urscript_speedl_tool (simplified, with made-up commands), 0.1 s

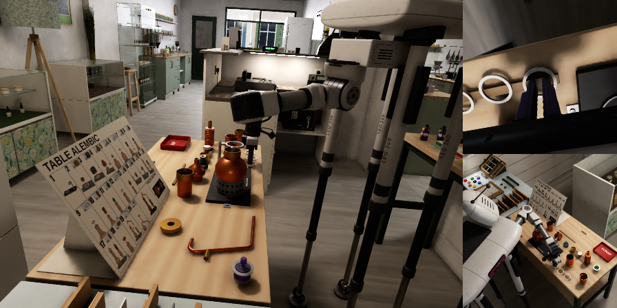R 114 487 1228, -1 100 1, -7 1 -100, 10. Base. Camera 511, 2 35 94, 100 -6 0

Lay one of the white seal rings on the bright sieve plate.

speedl(in_tool([0.000, 0.000, 0.000, 0.00, 0.00, 0.00]), a=5)
rq_move(205)
set_base([0.000, 0.000, 0.00])
